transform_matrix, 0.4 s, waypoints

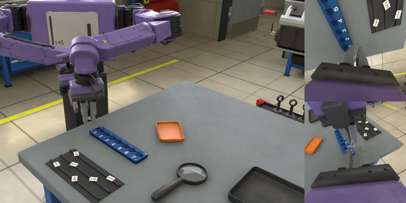R 492 54 83, 82 30 -49, 34 -94 0, 22. L 552 84 73, 2 0 -100, 23 -97 0, 13. Camera 1406 180 564, -89 10 -45, 10 99 3
right matrix: 0.464 0.342 0.817 0.492 0.165 -0.940 0.299 0.054 0.870 -0.004 -0.492 0.083; gripper: 0.022
left matrix: 0.973 0.229 0.019 0.552 0.229 -0.973 0.001 0.084 0.019 0.003 -1.000 0.073; gripper: 0.013

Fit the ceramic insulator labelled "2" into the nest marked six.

right matrix: 0.464 0.342 0.817 0.455 0.166 -0.940 0.299 0.042 0.870 -0.003 -0.493 0.102
left matrix: 0.950 -0.310 0.028 0.602 -0.310 -0.951 -0.017 0.140 0.032 0.008 -0.999 0.064; gripper: 0.011
